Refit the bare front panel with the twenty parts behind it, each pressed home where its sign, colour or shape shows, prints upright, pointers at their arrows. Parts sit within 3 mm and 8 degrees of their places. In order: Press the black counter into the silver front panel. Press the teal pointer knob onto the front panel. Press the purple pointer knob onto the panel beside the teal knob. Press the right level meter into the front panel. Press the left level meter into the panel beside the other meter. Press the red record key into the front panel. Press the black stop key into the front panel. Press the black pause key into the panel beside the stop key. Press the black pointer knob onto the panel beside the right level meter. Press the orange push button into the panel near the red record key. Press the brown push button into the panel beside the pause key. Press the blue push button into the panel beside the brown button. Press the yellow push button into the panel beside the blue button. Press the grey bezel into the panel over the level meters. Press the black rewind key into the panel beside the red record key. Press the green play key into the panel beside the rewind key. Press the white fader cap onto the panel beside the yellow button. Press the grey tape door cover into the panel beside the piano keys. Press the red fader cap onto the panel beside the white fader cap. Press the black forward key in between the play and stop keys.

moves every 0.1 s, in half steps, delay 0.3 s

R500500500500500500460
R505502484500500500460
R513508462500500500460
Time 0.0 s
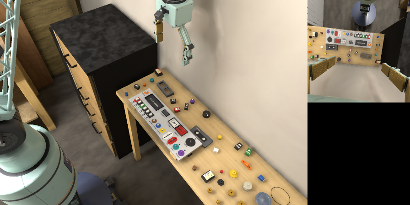C551 R514657446500600500444500583176e430509391

R512520434500500500460
R501534412500500500460
R486544397500500500460
R474548393500500500460
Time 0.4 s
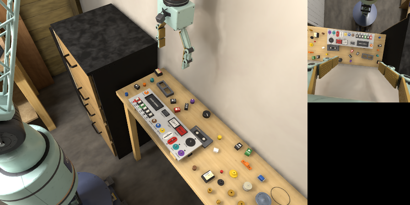C551 R515658440500600500444500583151e431509390

R464544391498500500460
R460534386496500498460
R468520383
R484508381
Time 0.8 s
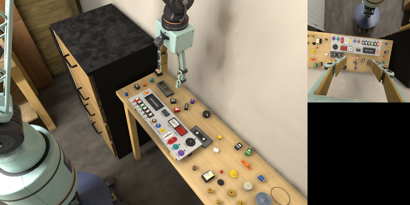C551 R512667419499600501444498583093e431507381

R504502384496500502500
R518500397
R521500417
R516498435
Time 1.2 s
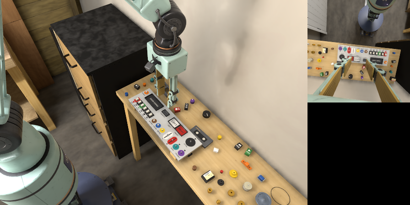C551 R506671394501600502444499583060e427503370

R512498456
R507500476
R502500492
hold
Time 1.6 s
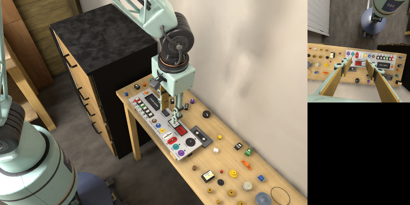C551 R510671377500600502444498583060e428503362

hold
hold
R502500500 B495500500
B483500500
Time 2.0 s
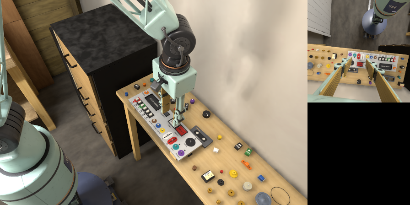C551 R510671375500600500444500583060e429503361

B468499500
B457498500
B455499500
B462499500
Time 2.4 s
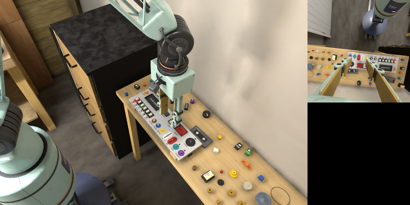C551 R507671373499600499444500583060e427503360

B476499500
hold
hold
hold
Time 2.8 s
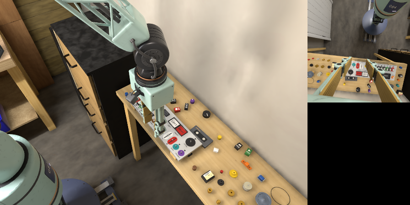C551 R493671362500600500444500583060e412503349

hold
hold
hold
hold
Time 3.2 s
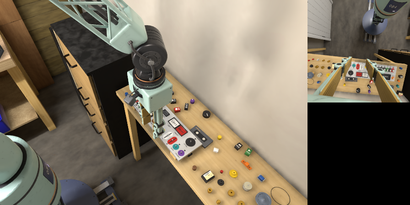C551 R493671362500600500444500583060e410503348

R511504520500496500500
R526510543500492500500
R542516568500488500500
R549518580500482500500
R557520590500478500500
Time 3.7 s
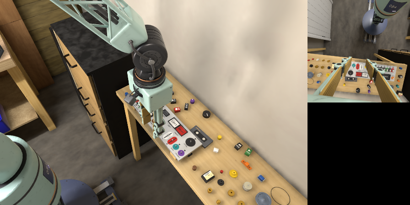C551 R493671363500600500443500582060e411503349

R559524596502476498500
R561528596504474498500
R559528596504474498500
R559532596504472498500
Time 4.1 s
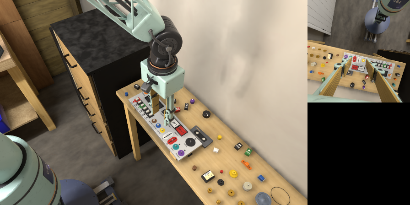C551 R503675380499600498434501575060e422509358

R557536596504470496500
R559540592504470496500
R559544590504470496500
R555552588504468496500
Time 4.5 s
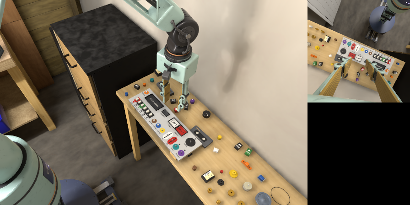C551 R516681400498600498421500561060e434518370

R551558584504468496500
R543566570504470496500
R532566551504476496469
R519558531504482496500
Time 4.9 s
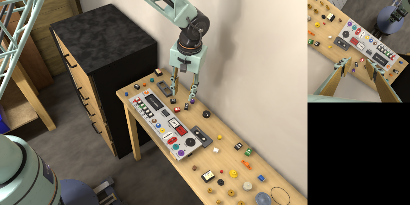C551 R527690419498600498409499541060e446530382

R511548516504486496500
R506532504
R502516500
R500504498502500498500
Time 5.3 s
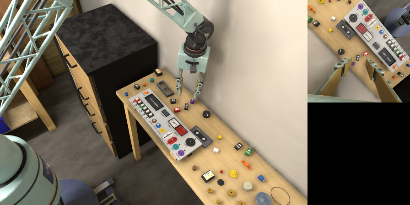C551 R534704431498600498403499524055e456543392

hold
hold
R500500500
hold
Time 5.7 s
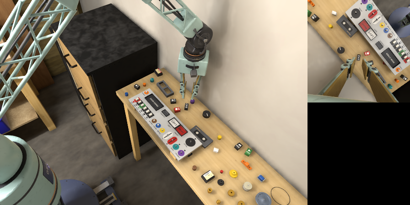C551 R535708432500600500402500521029e457545392

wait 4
R500528502
R500558502500498500500
R502574502
R500566500
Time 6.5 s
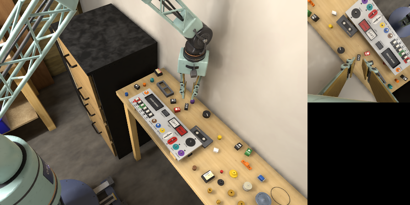C551 R535708432500600500402500521029e457544392

R500554500
R500544500
R500528500
R500516500
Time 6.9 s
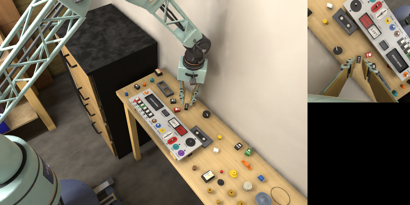C551 R535721432499600500402499520029e463552395

R500508500
hold
hold
R500500500500500500480
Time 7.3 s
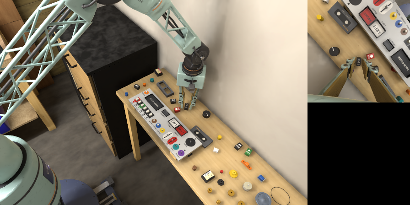C551 R535728432500600500402500520029e465556397

hold
hold
hold
hold
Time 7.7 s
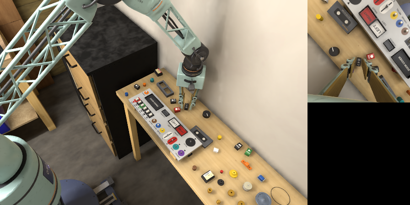C551 R535729432500600500402500520029e466556397

hold
hold
hold
R500474500
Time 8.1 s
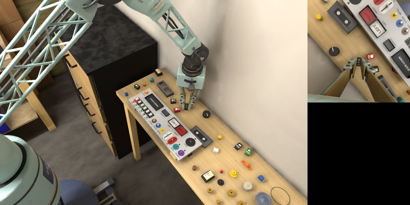C551 R535729432500600500402500520017e466556397

R500448500500506500500
R492436496500532500500
R482446489500562500500
R473458483500578502500
R465466481500582502500
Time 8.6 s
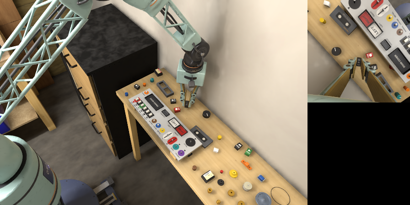C551 R535722432500600500403500524017e463553396

R465476481500582502500
R461482479498582502500
R461486477498582502500
R459492476500582504500
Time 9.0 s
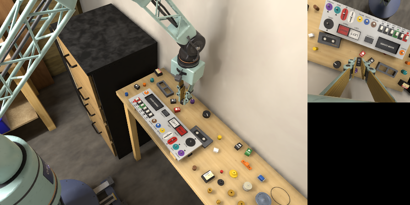C551 R529713429501600501432500573017e457544392

R459494476500582502500
R459496476500582502500
R461498479500582502500
R463502479500582502500
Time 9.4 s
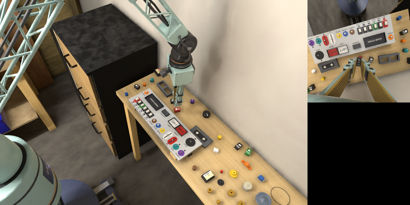C551 R520711424501600500486500599017e451537389

R465506481500580504500
R471508485500572502500
R478508489498560502500
R486508493498548502500
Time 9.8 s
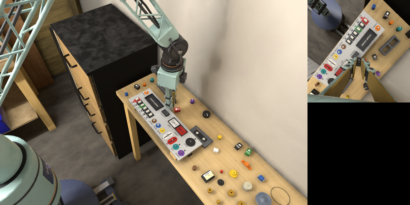C551 R512711419501600501546499589017e447533387

R492508496500532502500
R496504498500516502500
R498502498500508500500
hold
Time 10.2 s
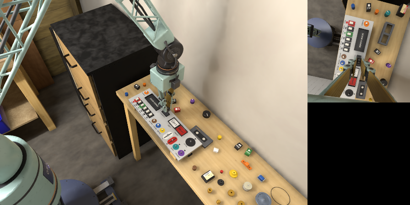C551 R508712417500600500578500563017e446532386

R500500500
hold
hold
hold
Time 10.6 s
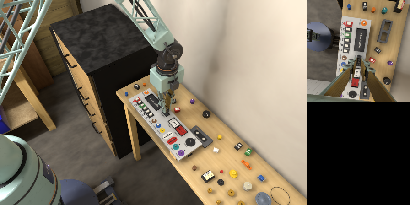C551 R508713417500600500581500558017e446532386

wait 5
R500512500
R500524500
R500526500
R500518500
R500512500
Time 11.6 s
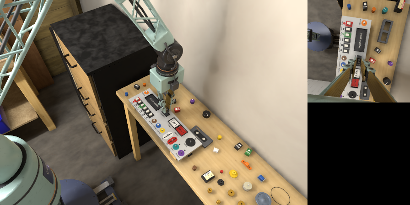C551 R508714417500600500581500558017e447533386

R500510500
R500508500
R500506500
R500506500
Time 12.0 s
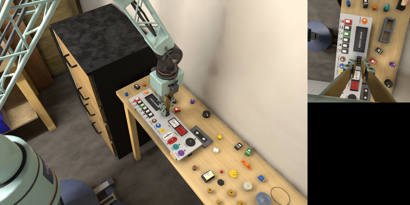C551 R508718417500600500581500558017e449535388

hold
R502502500
hold
hold
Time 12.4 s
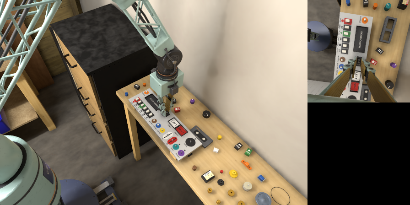C551 R508720417500600500581500558017e450536388

R500500500
hold
R500504500
R500510500
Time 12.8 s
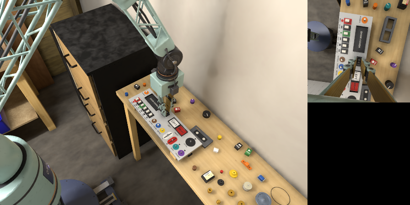C551 R508720417500600500581500558017e450536388

R500514500
R500520500
R500524500
R500528500
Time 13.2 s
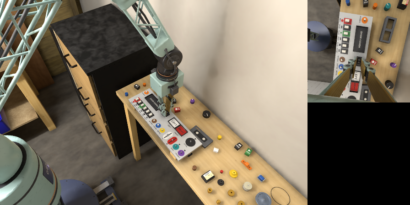C551 R508720417500600500581500558017e450536388

R500530500
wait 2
R500516500
R500504500500502502510
R500502500500502502508
hold
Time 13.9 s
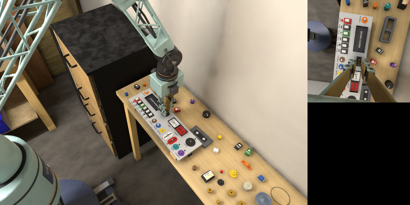C551 R508720417500600500581500558017e451536388

hold
R498494500
R498474502500496498500
R498452510500492498508
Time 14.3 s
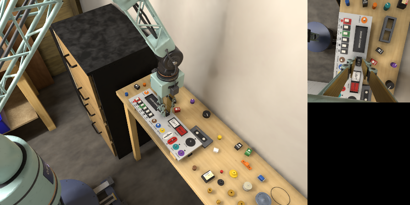C551 R508720417499600500582500558025e451537388

R488448544500480500500
R477462583498466502500
R470478609498460502500
R468486619500462500500
